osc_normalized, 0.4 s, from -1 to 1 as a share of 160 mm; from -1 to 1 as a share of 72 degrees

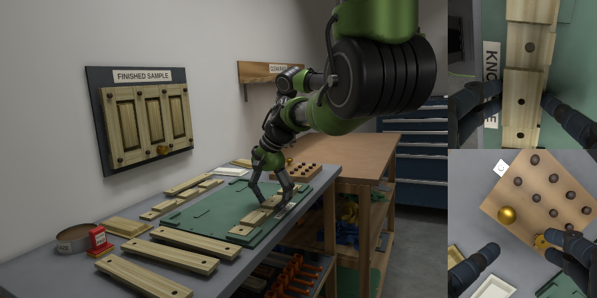R 439 -357 110, -1 0 -100, -71 70 1, 46, tips 0 -32 145, 12 31 147, -12 31 147. L 340 -12 19, -4 1 -100, 100 -1 -4, 39, tips 0 27 144, 12 -29 147, -12 -29 147. Base. Camera 3 678 320, 56 -81 -19, -83 -55 -9

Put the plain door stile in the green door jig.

[0.336, 0.611, -0.096, 0.001, 0.005, 0.174, 0.26, 0.000, 0.000, 0.000, 0.000, 0.000, 0.000, 0.000, 0.000, 0.000, 0.024, 0.196, 0.220, 0.000, 0.011, 0.149, 0.33, 0.000, 0.016, 0.007, 0.000, 0.000, 0.000, 0.000, 0.000, 0.000, 0.000, 0.000, 0.000]
